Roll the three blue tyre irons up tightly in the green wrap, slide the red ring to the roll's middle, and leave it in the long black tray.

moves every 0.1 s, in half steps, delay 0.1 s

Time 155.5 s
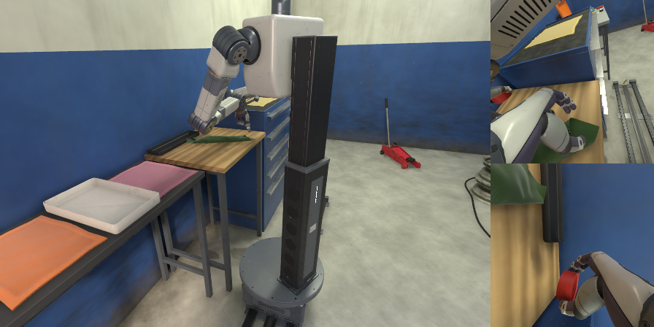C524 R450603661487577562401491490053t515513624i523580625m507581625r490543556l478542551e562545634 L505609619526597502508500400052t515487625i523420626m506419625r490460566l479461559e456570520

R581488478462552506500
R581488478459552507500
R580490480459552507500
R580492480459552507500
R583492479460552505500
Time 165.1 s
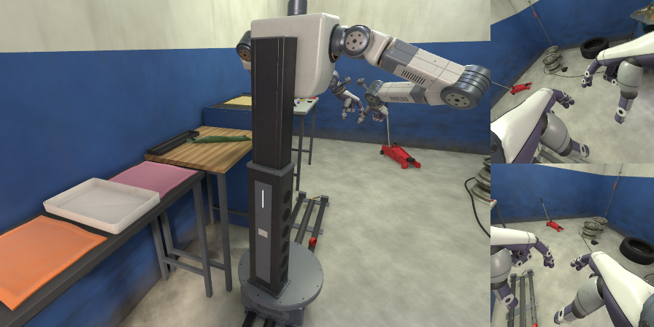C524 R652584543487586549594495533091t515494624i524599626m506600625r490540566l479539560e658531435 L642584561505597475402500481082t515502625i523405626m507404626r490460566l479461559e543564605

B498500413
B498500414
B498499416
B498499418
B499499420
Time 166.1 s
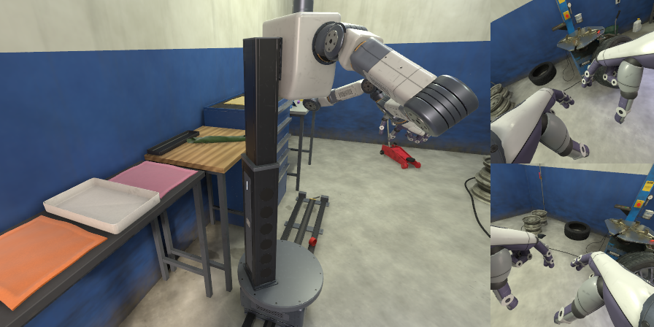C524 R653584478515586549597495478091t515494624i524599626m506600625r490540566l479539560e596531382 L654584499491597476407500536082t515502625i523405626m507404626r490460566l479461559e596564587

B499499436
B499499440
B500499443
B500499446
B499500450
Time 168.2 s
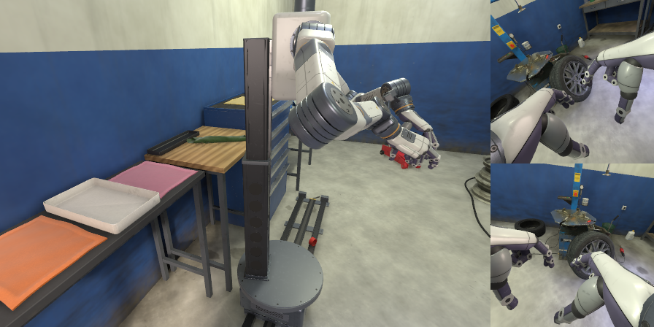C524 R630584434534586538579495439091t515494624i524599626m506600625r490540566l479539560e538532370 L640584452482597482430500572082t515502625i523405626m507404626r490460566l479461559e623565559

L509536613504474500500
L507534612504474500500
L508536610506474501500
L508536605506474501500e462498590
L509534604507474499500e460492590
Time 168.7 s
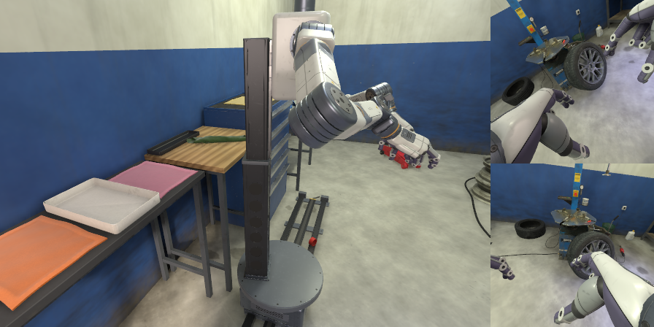C524 R630584434534586538579495439091t515494624i524599626m506600625r490540566l479539560e538531370 L642593481486597483416497554084t515503624i523404626m507404626r490460566l479461559e613568584

L509536608507474499500e456488588
L509536608504474500500e453486586
L509534608504474500500e452480583
L507534607507474499500e452474579
L506536605507476499500e453468573
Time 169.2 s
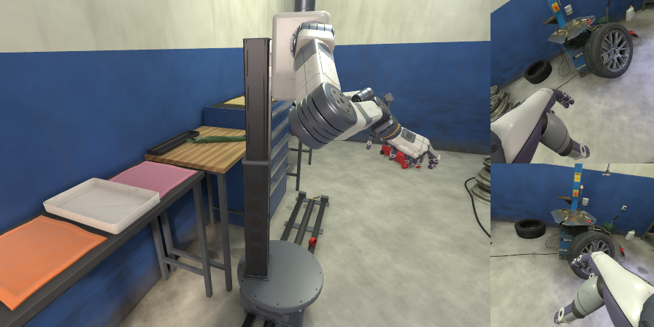C524 R630584434534586538579495439091t515494624i524599626m506600625r490540566l479539560e538531370 L644602509490598484405496532084t515503624i523404626m507404626r490460566l479461559e601563606

L503542605506474501500e452466568
L499544601504474500500e453466562
L493546599505474498500
L488550596505476498500
L483556593506476501500
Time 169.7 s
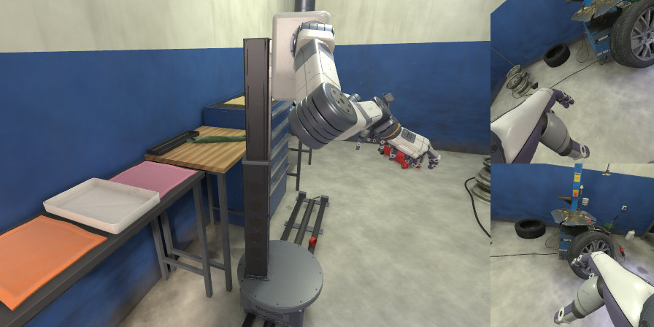C524 R630584434534586538579495439091t515494624i524599626m506600625r490540566l479539560e538531370 L644613536494599487401496509084t515503624i523404626m507404626r490460566l479461559e588554622

L480560590506476501500
L474564587504478500500
L469566585505478498500
L465568583504476500500e466482517
L465568583504476500500
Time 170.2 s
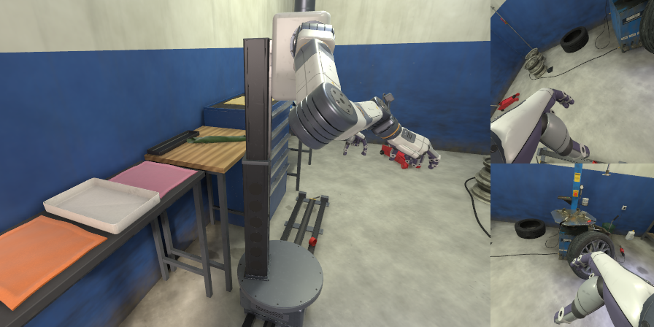C524 R630584434534586538579495439091t515494624i524599626m506600625r490540566l479539560e538531370 L638630559497599490401496488084t515503624i523404626m507404626r490460566l479461559e577548629

L467570584504478500500
L466570581505478498500
L465570583507476499500
L465568583506476501500
L466568581504478500500
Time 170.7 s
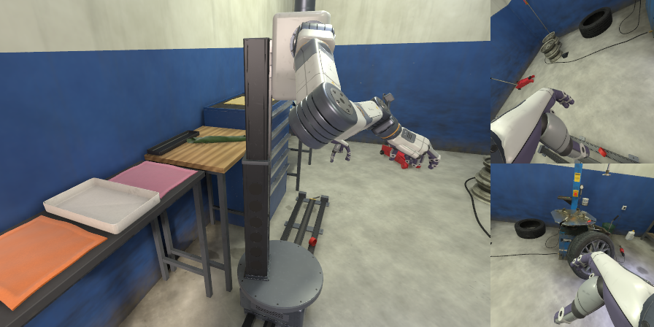C524 R630584434534586538579495439091t515494624i524599626m506600625r490540566l479539560e538531370 L628650583499600495406497465084t515503624i523404626m507404626r490460566l479461559e568548629

L466570581505478498500e476514491
L464572582504476500500
L465568583504476500500
L465568583504476500500
L468564578507478499500
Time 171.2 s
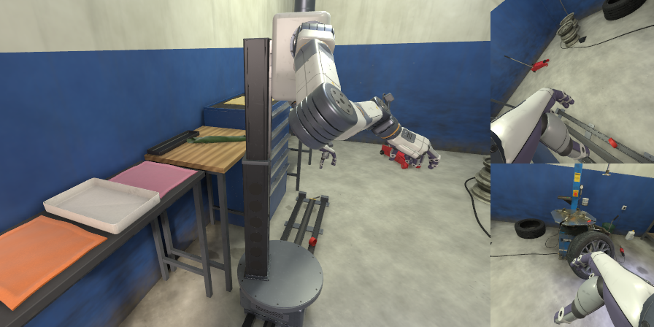C524 R630584434534586538579495439091t515494624i524599626m506600625r490540566l479539560e538532370 L620666603500600498414499449084t515503624i523404626m507404626r490460566l479461559e561553626

L480540548504486500500
L492514516
hold
hold
hold
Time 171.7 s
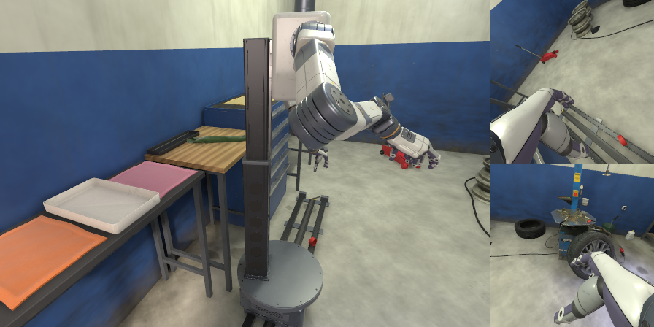C524 R630584434534586538579495439091t515494624i524599626m506600625r490540566l479539560e538532370 L616673611500600500419500442084t515503624i523404626m507404626r490460566l479461559e560556623

hold
R500502500
R500506500 L502504501
R500512500e500512500 L502512501e505512503
R500520500e500520500 L500520500e505520503
R500526500e501528498 L500526500e503526504
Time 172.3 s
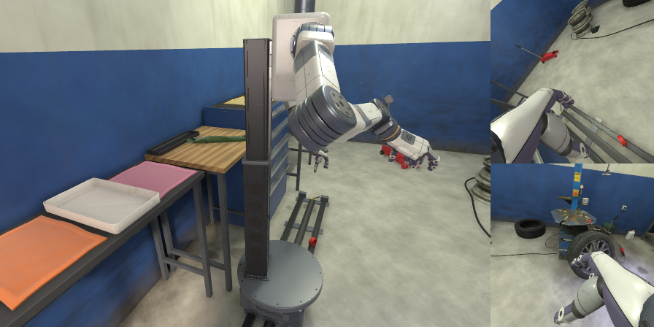C524 R630587434534586538579495439091t515494624i524599626m506600625r490540566l479539560e538534370 L616676611500600500419500442084t515503624i523404626m507404626r490460566l479461559e560558623

R500532500e500532500 L500532500e500532500
R500538500e500538500 L500540500e500540500
R500544500e500544500 L500544500e499544497
R500550500e499548502 L500550500e500550496
R500554500e498550504 L500552500e499550493
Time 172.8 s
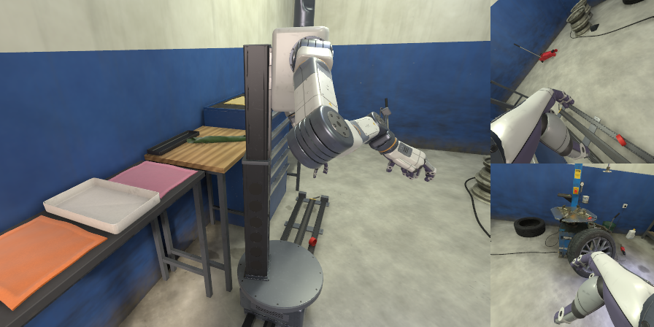C524 R630597434534586537579495439091t515494624i524599626m506600625r490540566l479539560e538544371 L616686611500600500419500442084t515503624i523404626m507404626r490460566l479461559e560568623

R500548500e499546502 L500548500e500546496
R500544500e500542500 L500544500e501544498
R500542500e500542500 L500542500e500542500
R500542500e500542500 L500542500e500542500
R500538500e500540500 L500540500e499540502
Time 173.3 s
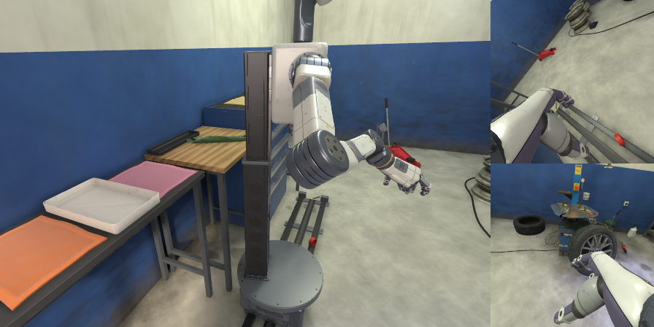C524 R630610434534586538579495439091t515494624i524599626m506600625r490540566l479539560e538556371 L616700611500600500419500442084t515503624i523404626m507404626r490460566l479461559e560580622

R500540500e500540500 L498540499e499540502
R500540500e500540500 L500540500e499540502
R500544500e500542500 L499542502e500542500
R500542500e500542500 L500542500e500542500
R500542500e500542500 L500542500e500542500
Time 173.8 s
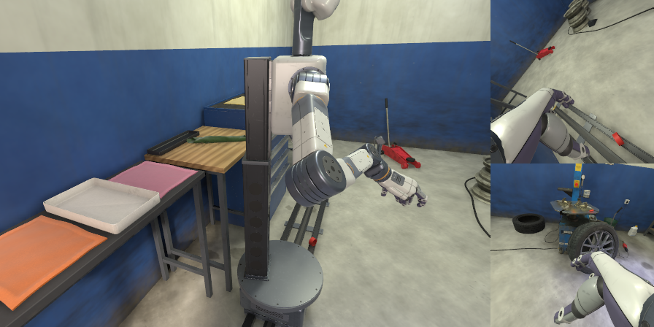C524 R630621434534586538579495439091t515494624i524599626m506600625r490540566l479539560e538567371 L616710611500600500419500442084t515503624i523404626m507404626r490460566l479461559e560591622

R500538500e500540500 L500540500e499540502
R500540500e500540500 L500540500e499540502
R500540500e500542500 L500540500e499540502
R500544500e500542500 L500544500e500544500
R500544500e500544500 L500544500e500544500
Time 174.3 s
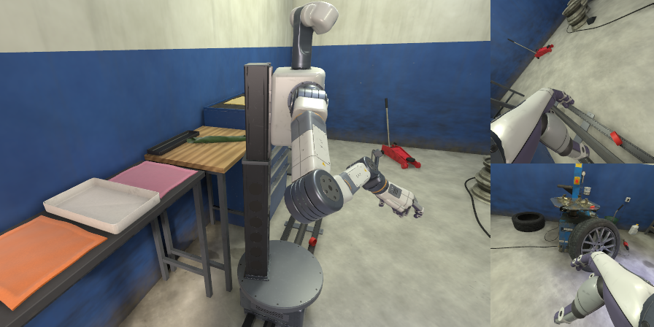C524 R630631434534586538579495439091t515494624i524599626m506600625r490540566l479539560e538578371 L616720611500600500419500442084t515503624i523404626m507404626r490460566l479461559e560602622

R500544500e500542500 L500542500e500544500
R500540500e500540500 L500540500e500540500
R500542500e500540500 L500542500e500542500
R500540500e500542500 L500540500e500542500
R500544500e497544501 L500544500e500544500
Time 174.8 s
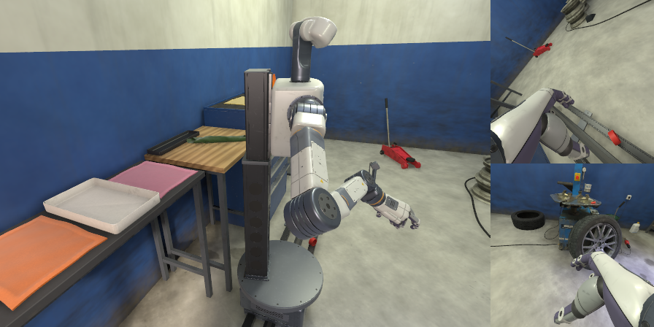C524 R630642434534586538579495439091t515494624i524599626m506600625r490540566l479539560e538589371 L616731611500600500419500442084t515503624i523404626m507404626r490460566l479461559e560613622

R500542500e500544500 L500544500e500544500
R500544500e500544500 L500546500e500544500
R500542500e500542500 L500540500e501542503
R500544500e500542500 L500542500e500542500
R500540500e500540500 L500540500e500540500
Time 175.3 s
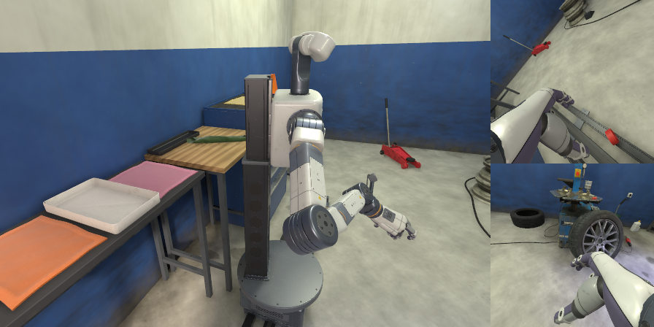C524 R630653434534586538579495439091t515494624i524599626m506600625r490540566l479539560e538600371 L616742611500600500419500442084t515503624i523404626m507404626r490460566l479461559e560624622

R500542500e500540500 L500542500e501542498
R500538500e500540500 L500538500e500540500
R500540500e500540500 L500540500e499540502
R500542500e500542500 L500542500e500542500
R500542500e500542500 L500542500e500542500
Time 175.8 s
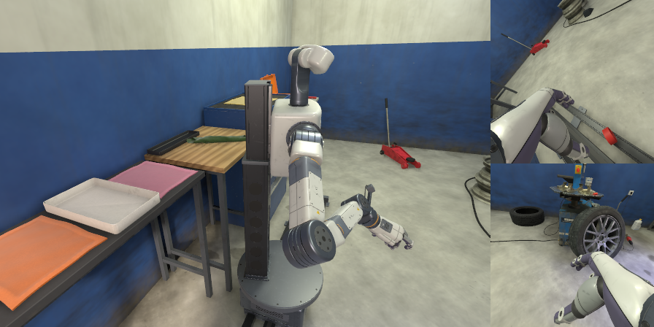C524 R630664434534586538579495439091t515494624i524599626m506600625r490540566l479539560e538611371 L616753611500600500419500442084t515503624i523404626m507404626r490460566l479461559e560635622

R500542500e500542500 L500542500e500542500
R498540499e500540500 L500540500e499540502
R500542500e500542500 L500542500e501542503
R500544500e500544500 L500544500e500544500
R500544500e500544500 L500544500e500544500
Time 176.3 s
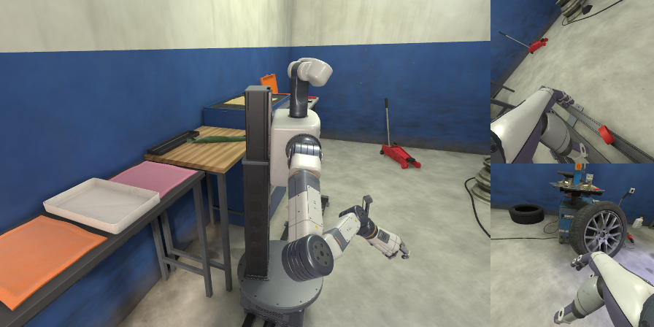C524 R630675434534586538579495439091t515494624i524599626m506600625r490540566l479539560e538622371 L616764611500600500419500442084t515503624i523404626m507404626r490460566l479461559e560646622

R500540500e501540498 L500540500e499540502
R500534500e502538496 L500534500e501536507
R500526500e502532496 L500526500e501530507
R500520500e501522498 L500520500e500520504
R500512500e500514500 L500512500e500514500
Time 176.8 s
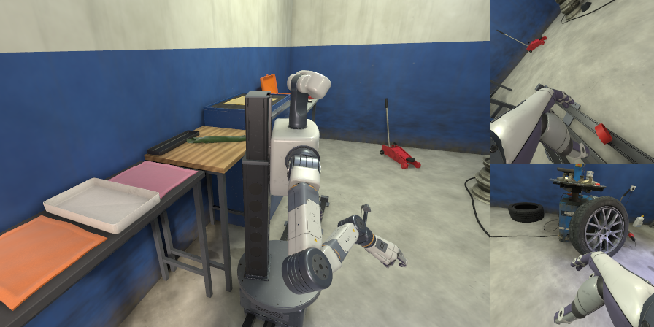C524 R630683434534586538579495439091t515494624i524599626m506600625r490540566l479539560e538631370 L616773611500600500419500442084t515503624i523404626m507404626r490460566l479461559e560655623

R500508500e500506500 Le501506498
L500502500
L500502500
hold
hold
